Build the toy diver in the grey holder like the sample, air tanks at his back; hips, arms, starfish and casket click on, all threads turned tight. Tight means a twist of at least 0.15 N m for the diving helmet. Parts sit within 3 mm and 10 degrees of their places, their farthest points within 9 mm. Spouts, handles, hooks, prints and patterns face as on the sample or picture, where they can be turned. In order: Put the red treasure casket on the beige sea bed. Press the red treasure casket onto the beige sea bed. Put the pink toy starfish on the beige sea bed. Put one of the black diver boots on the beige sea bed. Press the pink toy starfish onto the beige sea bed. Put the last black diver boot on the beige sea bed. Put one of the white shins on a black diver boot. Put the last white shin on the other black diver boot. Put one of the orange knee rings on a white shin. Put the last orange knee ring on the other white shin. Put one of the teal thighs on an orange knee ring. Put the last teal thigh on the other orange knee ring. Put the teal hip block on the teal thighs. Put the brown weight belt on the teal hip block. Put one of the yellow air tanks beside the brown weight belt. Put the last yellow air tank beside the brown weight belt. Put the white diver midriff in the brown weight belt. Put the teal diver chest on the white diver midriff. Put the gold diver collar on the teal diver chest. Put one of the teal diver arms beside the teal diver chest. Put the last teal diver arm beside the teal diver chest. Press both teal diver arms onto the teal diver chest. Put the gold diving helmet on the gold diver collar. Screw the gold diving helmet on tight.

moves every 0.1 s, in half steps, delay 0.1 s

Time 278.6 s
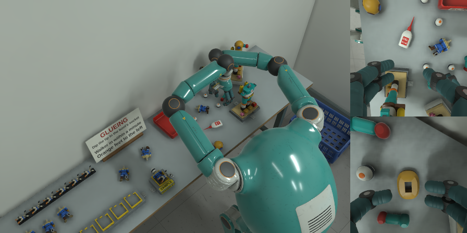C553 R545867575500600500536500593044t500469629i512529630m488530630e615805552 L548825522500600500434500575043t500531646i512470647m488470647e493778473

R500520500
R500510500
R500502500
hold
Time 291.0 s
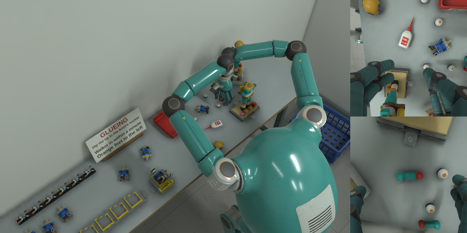C553 R558851562499600500446499416126t500426645i512573647m488573647e630778550 L548825522500600500434500575043t500531646i512470647m488470647e493778473

R500508500t500511500i500489500m500488500
R500512500t500507500i500489500m500489500
R500514500t500506500i500489500m500488500
R502520500t500506500i500489500m500488500
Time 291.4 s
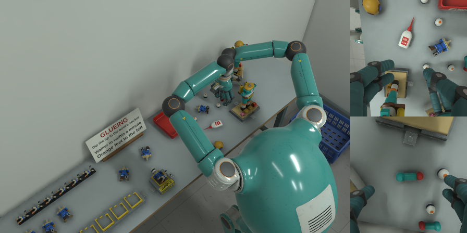C553 R558853562499600500446499416104t500439646i512560647m488560647e630779550 L548825522500600500434500575043t500531646i512470647m488470647e493778473

R500524500t500506500i500489500m500489500
R500528500502500498500t500506500i500489500m500490500
R500528500t500507500i500495500m500495500
R500526500500500500500t500508500i500495500m500496500
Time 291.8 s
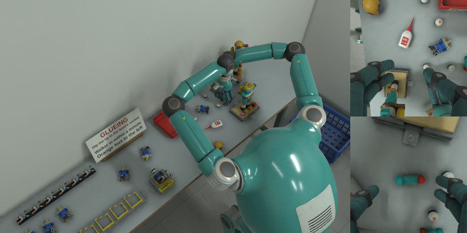C553 R558859562500600500446501416081t500447646i512545647m488545647e629782551 L548825522500600500434500575043t500531646i512470647m488470647e493778473

R500524500t500509500
R500520500t500499500i500497500m500497500
R500516500t500503500i500493500m500493500
R500512500t500502500i500499500m500499500
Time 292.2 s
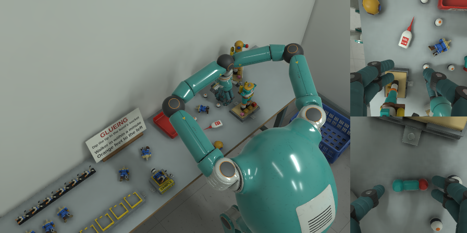C553 R558863562500600500446500416072t500454646i512543647m488543647e629784552 L548825522500600500434500575043t500531646i512470647m488470647e493778473

R500510500i500498500m500498500
R500508500i500503500m500503500
R500506500
R500506500
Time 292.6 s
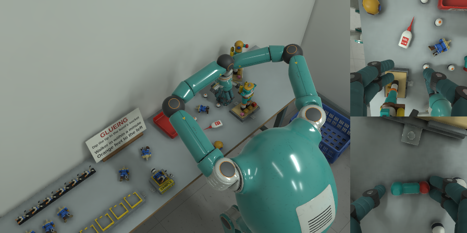C553 R558866561500600500446500416068t500456646i512541647m488540647e628785552 L548825522500600500434500575043t500531646i512470647m488470647e493778473

Rm500503500
hold
Rm500504500
Ri500502500
hold
R500504500m500504501
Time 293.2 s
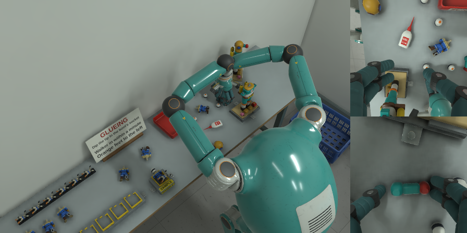C553 R558866562500600500446500416069t500456646i512542647m488541646e629785552 L548825522500600500434500575043t500531646i512470647m488470647e493778473

R500502500i500501500m500501501
R500500500t500505499i500495500m500496500
Ri500495500m500495500
Rt500505500i500495500
Rt500505500i500495500m500495500
Rt500505500i500495500m500495500
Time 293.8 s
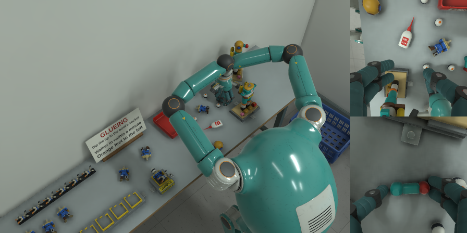C553 R558866561500600500446500416059t500461645i512537647m488538647e629785552 L548825522500600500434500575043t500531646i512470647m488470647e493778473

Rt500505500i500495500m500495500
Rt500505500i500495500m500495500
Rt500499500i500495500m500495500
Rt500503500i500498500m500497500
Rt500507499i500496499m500495499
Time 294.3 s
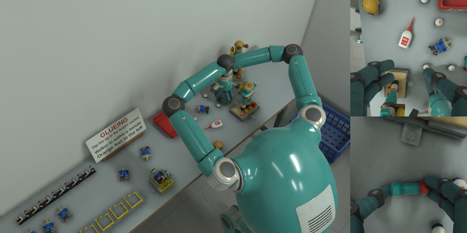C553 R558866561500600500446500416053t500464646i512532647m488535647e629785552 L548825522500600500434500575043t500531646i512470647m488470647e493778473

Rt500513498i500494499m500493499
hold
R500496500t500512498i500492499m500491499
R500486500i500491499m500490499
R498466500
R498446500
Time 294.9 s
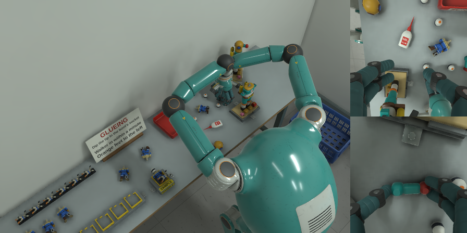C553 R558863562500600500446500416050t500466646i512532647m488535647e629783552 L548825522500600500434500575043t500531646i512470647m488470647e493778473

R500446500
R500460500
R500478500
R500490500
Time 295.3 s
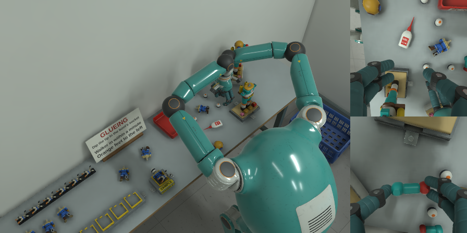C553 R558854562500600500446500416050t500466646i512532647m488535647e630780551 L548825522500600500434500575043t500531646i512470647m488470647e493778473

hold
hold
R500490498500496500500e498488496
R500474498500488500500
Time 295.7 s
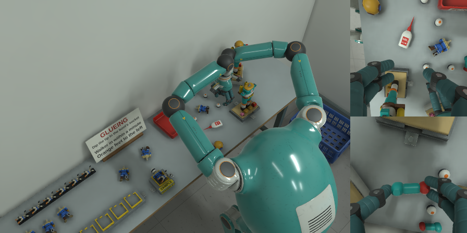C553 R558853562500600500446500416050t500466646i512532647m488535647e630780551 L548825522500600500434500575043t500531646i512470647m488470647e493778473

R500450500500478500500
R502430500498468500500
R506410498498458500500
R512398494500450500500
